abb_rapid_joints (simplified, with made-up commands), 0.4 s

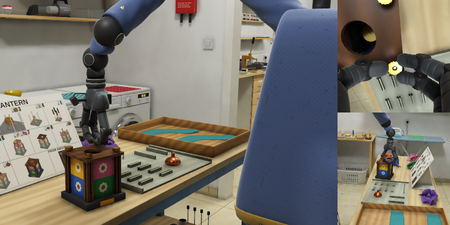R joints 135 0 -138 108 -34 31 -147, 693 78 158, 0 0 -100, 94 -34 0, 12, tips 0 -19 158, 15 14 160, -15 15 160. Torso joints 627. Camera -242 975 506, 58 -79 -19, -80 -59 2
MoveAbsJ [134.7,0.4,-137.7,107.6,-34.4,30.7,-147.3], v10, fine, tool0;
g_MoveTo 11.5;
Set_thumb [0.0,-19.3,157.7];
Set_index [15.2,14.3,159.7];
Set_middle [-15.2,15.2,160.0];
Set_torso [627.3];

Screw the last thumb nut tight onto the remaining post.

MoveAbsJ [130.7,3.8,-131.5,107.0,-43.7,28.7,-107.4], v80, fine, tool0;
g_MoveTo 0.0;
Set_thumb [0.0,-12.8,155.5];
Set_index [15.2,9.1,156.9];
Set_middle [-15.2,8.2,157.0];
